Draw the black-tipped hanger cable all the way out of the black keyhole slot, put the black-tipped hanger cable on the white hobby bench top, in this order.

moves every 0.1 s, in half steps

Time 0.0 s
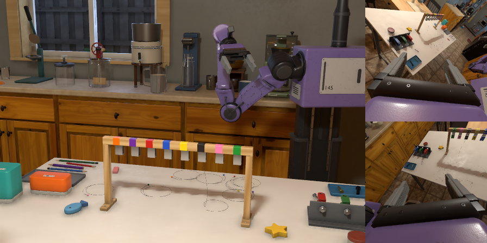C513 R560550674529556423406504467094e557601730 L689556605413543475460468586094e780512688

hold
hold
R495496496503502496500
R492492488507506492500e487482509
R485486479512510485500e476468519
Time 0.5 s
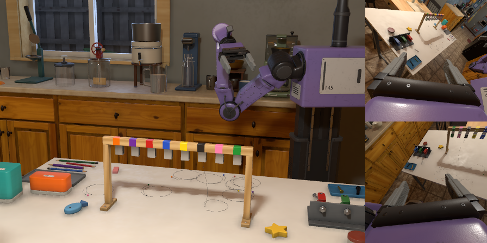C513 R559550672529557424405507469094e556600731 L689556605413543475460468586094e780512688

R478482466517514480500e468454525
R469476448518520475500e458440524
R461474428520526474500e452426520
R451474406519532472500e449414515
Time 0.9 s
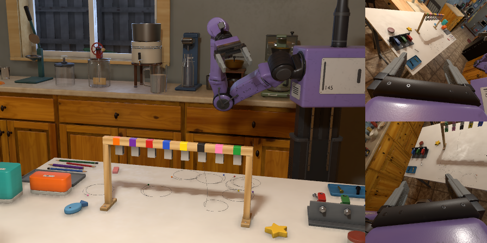C513 R553546663529562428405525483094e549590735 L689556605413543475460468586094e780513688

R443480381518538473500e449404506
R434490359515544477500e449398493
R425506336512548485500e451394478
R418528319508550494500e456398462
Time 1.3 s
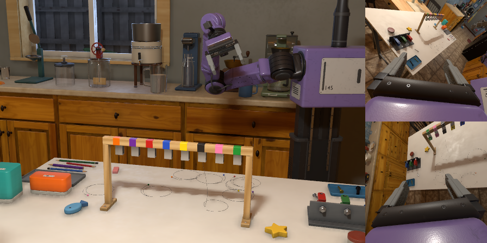C513 R542544637519567429408538511094e539571734 L689556605413543475460468586094e780513688

R415550308504548503500e462404448
R416574307498542514500e469414431
R423594315494534523500e477432424
R434612327491524531500e482446417
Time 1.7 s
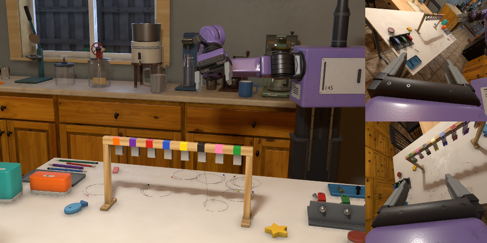C513 R527558602497568427411531533094e533555722 L689556605413543475460468586094e780512688

R447624345491514534500e491462412
R464634365491504536500e496480414
R483636388491496536500e502494420
R499634411492488533500
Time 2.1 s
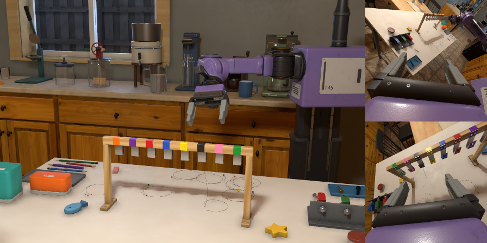C513 R521582578482563425407513534094e532550706 L689556605413543475460468586094e780512688

R511622434494484528500
R518606452496482522500
R519586468498484517500
R517562480498488510500
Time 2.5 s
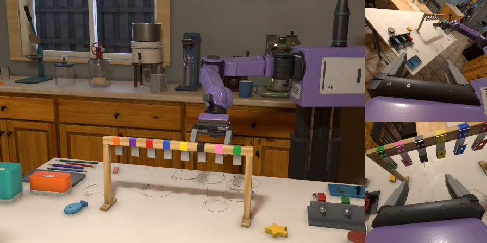C513 R524601570482559422403501523094e533551696 L689556605413543475460468586094e780512687

R509534491498494505500
hold
hold
hold
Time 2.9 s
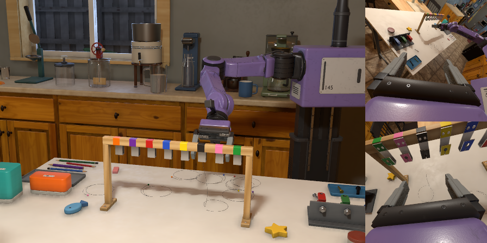C513 R525604569482559421402500522094e533552694 L689556605413543475460468586094e780512687

hold
hold
R499506494500500500473
R497512486500500500460
R494526471500500500468
